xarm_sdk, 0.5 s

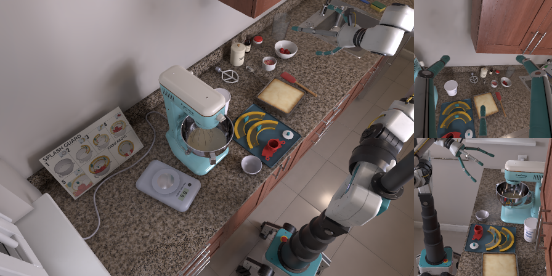R 415 -410 630, 80 -43 -43, -57 -77 -29, 175, tips 0 -96 200, 83 48 200, -83 48 200. Base. Camera 210 597 1296, 32 -46 -83, -82 -57 0
arm.set_servo_cartesian([415.2, -410.1, 630.4, -146.0, -58.9, -66.6])
arm.set_gripper_position(850)
arm.move_thumb(0.0, -96.2, 199.6)
arm.move_index(83.2, 48.0, 199.6)
arm.move_middle(-83.2, 48.0, 199.6)
base.move(0.0, 0.0, 0.0)

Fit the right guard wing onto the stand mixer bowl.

arm.set_servo_cartesian([415.1, -410.8, 630.9, -145.7, -58.8, -66.8])
base.move(47.6, 99.1, 0.1)
